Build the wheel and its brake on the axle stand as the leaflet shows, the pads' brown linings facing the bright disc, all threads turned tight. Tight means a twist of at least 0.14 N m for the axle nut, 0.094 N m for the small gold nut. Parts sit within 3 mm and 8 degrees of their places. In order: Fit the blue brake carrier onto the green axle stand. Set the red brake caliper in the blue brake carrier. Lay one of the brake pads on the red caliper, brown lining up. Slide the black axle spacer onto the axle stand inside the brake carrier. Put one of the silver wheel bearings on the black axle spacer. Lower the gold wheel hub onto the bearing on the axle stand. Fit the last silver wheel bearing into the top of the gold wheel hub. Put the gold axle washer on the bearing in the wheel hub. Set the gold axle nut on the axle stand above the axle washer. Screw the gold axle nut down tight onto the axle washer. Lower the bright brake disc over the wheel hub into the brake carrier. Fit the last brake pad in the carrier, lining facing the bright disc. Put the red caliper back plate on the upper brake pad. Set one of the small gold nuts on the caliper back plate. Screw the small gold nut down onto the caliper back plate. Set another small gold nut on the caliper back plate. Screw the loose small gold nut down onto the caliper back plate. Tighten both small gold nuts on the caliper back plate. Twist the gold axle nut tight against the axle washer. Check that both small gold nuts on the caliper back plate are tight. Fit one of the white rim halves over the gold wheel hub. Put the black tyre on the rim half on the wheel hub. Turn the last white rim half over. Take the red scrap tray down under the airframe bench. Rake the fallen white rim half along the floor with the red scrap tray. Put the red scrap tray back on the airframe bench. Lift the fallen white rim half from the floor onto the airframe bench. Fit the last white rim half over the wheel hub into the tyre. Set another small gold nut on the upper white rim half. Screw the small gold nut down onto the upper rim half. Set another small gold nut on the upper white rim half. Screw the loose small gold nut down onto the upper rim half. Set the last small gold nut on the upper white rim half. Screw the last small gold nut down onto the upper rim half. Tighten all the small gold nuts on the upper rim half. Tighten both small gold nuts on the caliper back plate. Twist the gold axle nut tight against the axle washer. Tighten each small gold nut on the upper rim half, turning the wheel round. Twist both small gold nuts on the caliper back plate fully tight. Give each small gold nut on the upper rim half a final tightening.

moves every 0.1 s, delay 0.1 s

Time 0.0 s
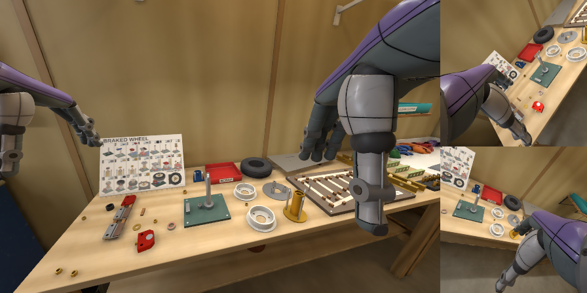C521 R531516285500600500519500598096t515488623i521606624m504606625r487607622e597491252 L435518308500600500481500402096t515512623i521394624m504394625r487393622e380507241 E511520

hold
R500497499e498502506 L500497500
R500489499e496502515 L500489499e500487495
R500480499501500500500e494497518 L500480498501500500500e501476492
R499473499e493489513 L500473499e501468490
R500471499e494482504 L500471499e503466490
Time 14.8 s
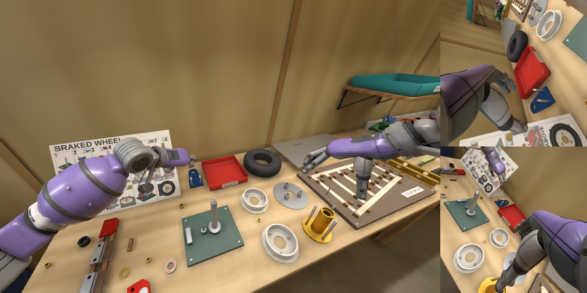C533 R570562316500600500431500573096t515488623i521606624m504606625r487607622e620555247 L463591361477580556410504457068t515494624i524412625m506411625r490460566e403570272 E501533

L518531528512506506500
L517530528511505507500
L516527526510505506500
L514523522509505505500
L507514513506503503500
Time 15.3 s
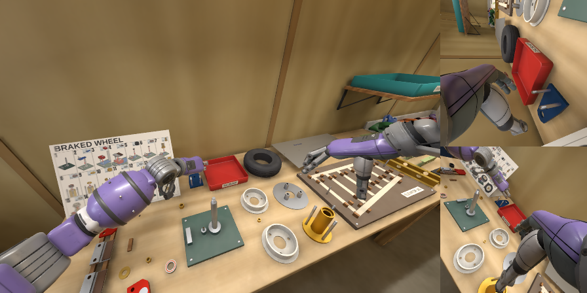C533 R570562316500600500431500573096t515488623i521606624m504606625r487607622e620555247 L472605375475565572406501467068t515494624i524412625m506411625r490460566e414577276 E501533

hold
hold
hold
L500512500
L500525499
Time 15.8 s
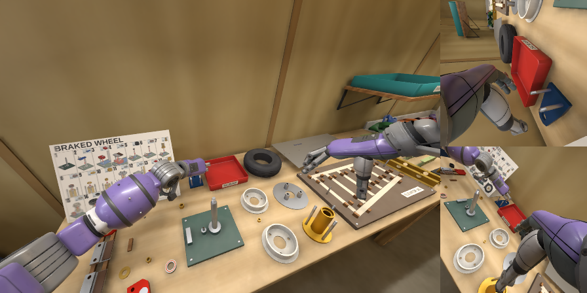C533 R570562316500600500431500573096t515488623i521606624m504606625r487607622e620555247 L474607378476561575405500469068t515494624i524412625m506411625r490460566e417578277 E501533

L500531499
L500527499
L500521500
L500515499
L500506500
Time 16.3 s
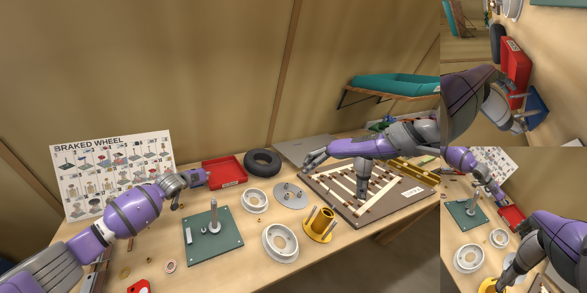C533 R570562316500600500431500573096t515488623i521606624m504606625r487607622e620555247 L473620377476561575405500469068t515494624i524412625m506411625r490460566e420583275 E501533

L500502500
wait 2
Lt500497500i500503500m500503500
Lt500495500i500505500m500505500
L500500500t500495500i500505500m500505500
Lt500495500i500505500m501505500
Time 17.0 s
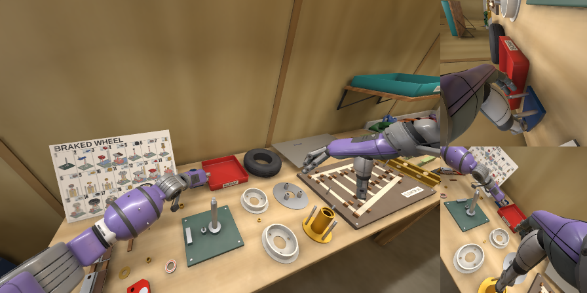C533 R570562316500600500431500573096t515488623i521606624m504606625r487607622e620555247 L473622377476562575405500469063t515492624i524414625m506414625r490460566e420583274 E501533

Lt500496500i500505500m501505500
Lt500496500i500505500m500505500
Lt500496500i500505500m500505500
Lt500501500i500505500m500505500
Li500505500m500505500
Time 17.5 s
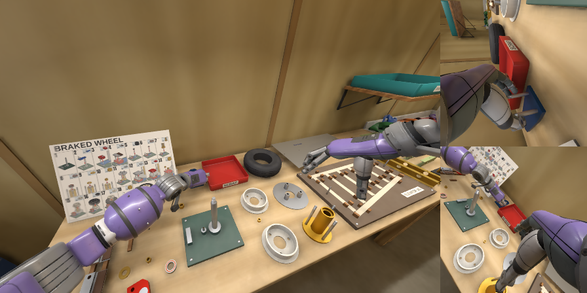C533 R570562316500600500431500573096t515488623i521606624m504606625r487607622e620555247 L473622377476561575405500469049t515486624i524422625m506422625r490460566e421583274 E501533

Li500500499m500505500
Li500499500m500505500
Lm500505500
Lm500505500
Lt500497500i500501500m500501500
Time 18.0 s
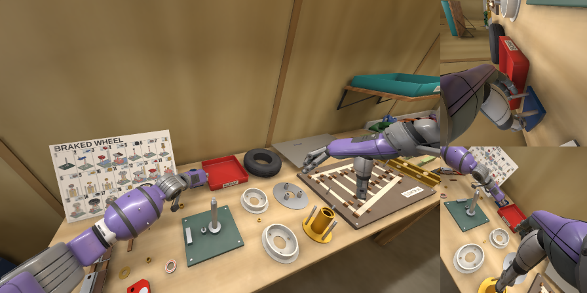C533 R570562316500600500431500573096t515488623i521606624m504606625r487607622e620555247 L474622377476561575405500469047t515488624i524423625m506429626r490460566e421583274 E501533

Lt500490499i500504499m500503498r500500499
Lt501482498i499508499m500506497r500500497
Lt501479497i499510499m499509497
Lt501481497r500500497
Lt501482496i499515497m500507498r500500497
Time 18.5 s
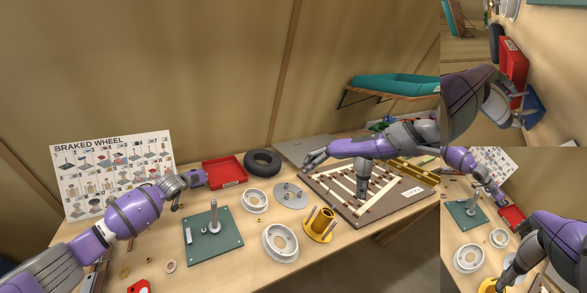C533 R570562316500600500431500573096t515488623i521606624m504606625r487607622e620555247 L473622377476562575405500469037t515481624i524424625m506435624r490460564e421583274 E501533

Lt500490498i499514497m500507499
Lr500500497
Lt500496500i499507499m500503500
Lt501502500i500496501m500498500r500500501
Lt501505500i501491501m500495500
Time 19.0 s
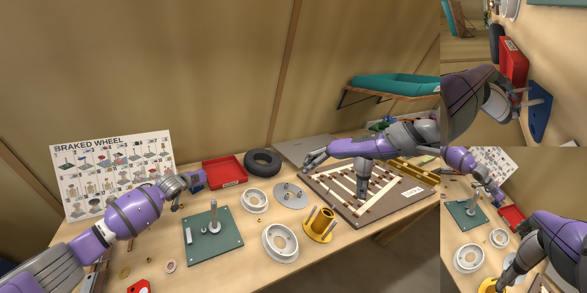C533 R570562316500600500431500573096t515488623i521606624m504606625r487607622e620555247 L474622377476561575405500469006t515464621i522441623m506445622r490460559e421583274 E501533

Lt500505500i501492501m500495500
Lt500505501i501494501m500496501
Lt500511502i500491501m500487502r500500502
Lt499518503i500486501m500480503r500500503
Lt499522502i500483501m500477502r500500504
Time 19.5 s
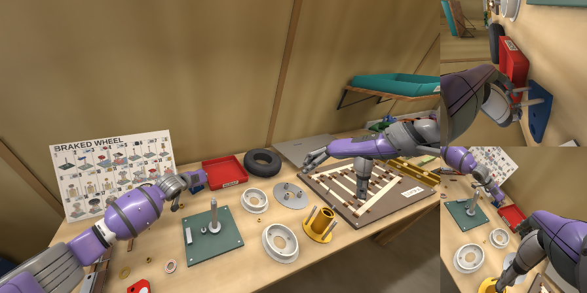C533 R570562316500600500431500573096t515488623i521606624m504606625r487607622e620555247 L473622377476561575405500469025t516472622i524429625m506436623r490460562e421583274 E501533

Lm500484501
Li500494500
hold
Lm500499500
hold
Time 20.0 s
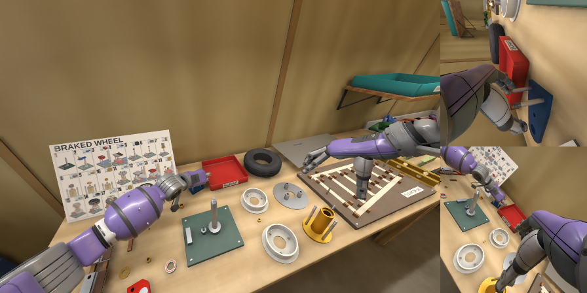C533 R570562316500600500431500573096t515488623i521606624m504606625r487607622e620555247 L473622377476561575405500469068t515495624i524412626m506412625r490460566e421583274 E501533

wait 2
L500490500
L500481500
L500474500
L500475500
L500476500
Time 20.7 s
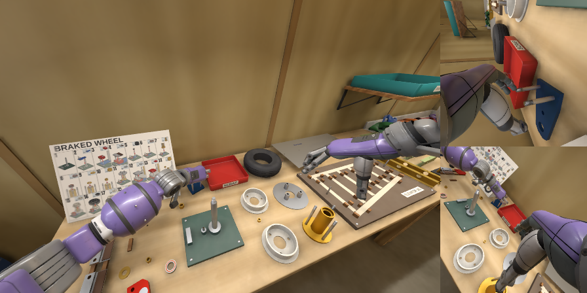C533 R570562316500600500431500573096t515488623i521606624m504606625r487607622e620555247 L474615377475561575405500469068t515495624i524412626m506412625r490460566e419581275 E501533

L499479501
L500486500
L500495500
hold
hold
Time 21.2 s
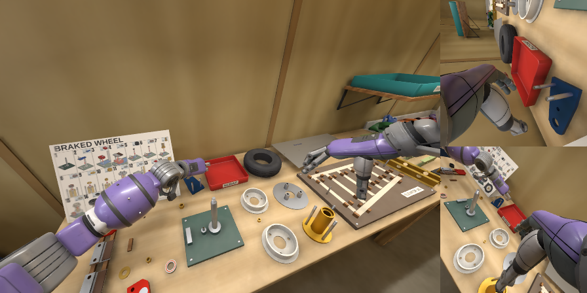C533 R570562316500600500431500573096t515488623i521606624m504606625r487607622e620555247 L474606377476562575405500469068t515495624i524412626m506412625r490460566e417578277 E501533

L503502495500492500500
L506503490500485500500
L508504487500481500500
L506505488500481500500
L505513490500484500500
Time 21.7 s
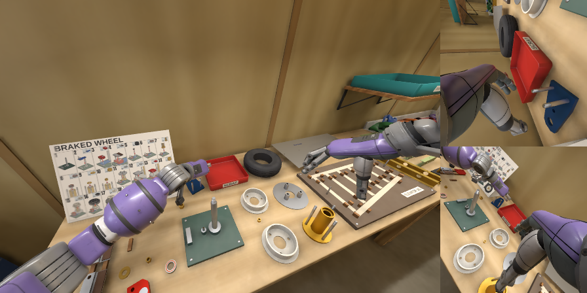C533 R570562316500600500431500573096t515488623i521606624m504606625r487607622e620555247 L475607374463562570412500453068t515495624i524412626m506412625r490460566e423585274 E501533

L503520492500489500500
L502526496500494501500
L501527499
L501523499
L500515500
